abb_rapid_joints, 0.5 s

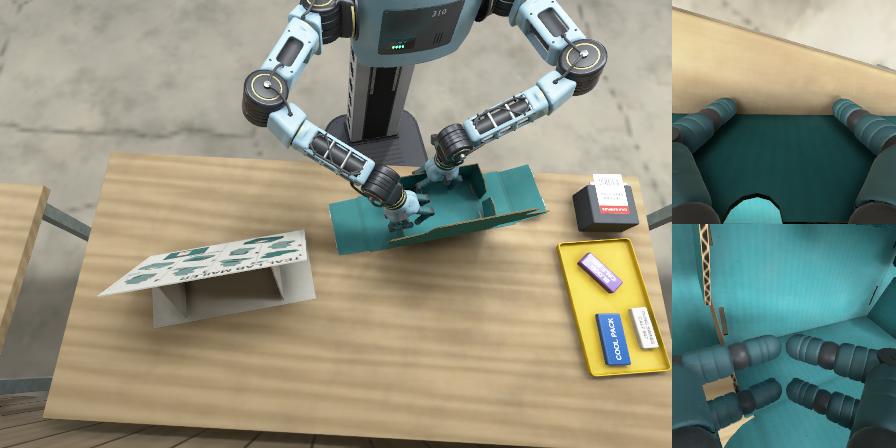R joints 99 41 -110 95 109 -49 -48, 531 -80 858, 16 47 -87, -9 89 46, 2, tips 19 -9 108, 19 9 109, -19 9 109, -19 -10 109. L joints 97 18 -111 100 92 -70 -9, 418 18 795, 2 0 -100, -1 100 0, 70, tips 18 43 130, 19 -43 129, -19 -46 129, -19 44 129. Torso joints 607. Base. Camera 839 -349 1857, -32 6 -95, 19 98 0
T_ROB_R: MoveAbsJ [99.2,41.3,-110.0,94.7,109.0,-48.6,-47.6], vmax, fine, tool0;
T_ROB_R: g_MoveTo 2.0;
T_ROB_R: Set_thumb [18.7,-9.1,108.4];
T_ROB_R: Set_index [18.6,9.1,109.0];
T_ROB_R: Set_middle [-18.6,9.3,108.9];
T_ROB_R: Set_ring [-18.6,-9.5,109.3];
T_ROB_L: MoveAbsJ [96.9,17.8,-111.5,100.0,92.0,-69.7,-8.7], vmax, fine, tool0;
T_ROB_L: g_MoveTo 70.4;
T_ROB_L: Set_thumb [18.5,43.5,129.7];
T_ROB_L: Set_index [18.6,-43.2,129.4];
T_ROB_L: Set_middle [-18.6,-46.5,129.5];
T_ROB_L: Set_ring [-18.6,43.7,129.3];
Set_torso [607.1];
Set_base [0.0,0.0,0.0];

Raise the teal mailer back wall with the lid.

T_ROB_R: MoveAbsJ [97.5,41.5,-109.2,94.7,115.7,-54.9,-47.5], vmax, fine, tool0;
T_ROB_R: g_MoveTo 2.9;
T_ROB_R: Set_thumb [18.7,-9.6,109.3];
T_ROB_R: Set_index [18.6,9.3,109.1];
T_ROB_R: Set_middle [-18.6,9.5,109.0];
T_ROB_R: Set_ring [-18.6,-10.2,109.0];
T_ROB_L: MoveAbsJ [95.5,17.2,-111.8,98.0,92.5,-69.3,-10.6], vmax, fine, tool0;
T_ROB_L: g_MoveTo 70.6;
T_ROB_L: Set_thumb [18.2,43.0,129.4];
T_ROB_L: Set_index [18.6,-43.6,129.4];
T_ROB_L: Set_middle [-18.6,-43.9,130.4];
T_ROB_L: Set_ring [-18.6,32.5,130.2];
Set_torso [605.7];
Set_base [0.0,-0.1,0.0];
